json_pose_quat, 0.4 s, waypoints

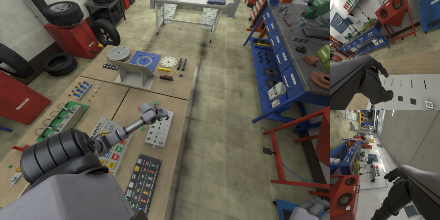R 509 -376 1270, 72 -62 -30, 67 53 52, 96, tips 15 -12 123, 26 105 124, 5 106 125, -16 106 122, -40 102 103. L 419 346 949, -1 0 -100, -94 34 1, 22, tips 15 -21 125, 23 -72 126, 5 -43 74, -11 -41 66, -27 -38 59. Base. Camera 201 51 1763, 31 38 -87, 78 -63 0
{"right": {"position": [0.509, -0.376, 1.270], "rotation": [0.589, 0.482, 0.648, -0.040], "gripper": 0.096, "thumb": [0.015, -0.012, 0.123], "index": [0.026, 0.105, 0.124], "middle": [0.005, 0.106, 0.125], "ring": [-0.016, 0.106, 0.122], "little": [-0.040, 0.102, 0.103]}, "left": {"position": [0.419, 0.346, 0.949], "rotation": [0.004, 0.575, -0.818, -0.003], "gripper": 0.022, "thumb": [0.015, -0.021, 0.125], "index": [0.023, -0.072, 0.126], "middle": [0.005, -0.043, 0.074], "ring": [-0.011, -0.041, 0.066], "little": [-0.027, -0.038, 0.059]}, "base": [0.000, 0.000, 0.000]}

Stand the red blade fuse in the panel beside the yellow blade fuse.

{"left": {"position": [0.400, 0.420, 0.938], "rotation": [0.018, 0.757, -0.652, -0.015], "gripper": 0.023, "thumb": [0.015, -0.020, 0.125], "index": [0.023, -0.073, 0.126], "ring": [-0.012, -0.041, 0.065]}}
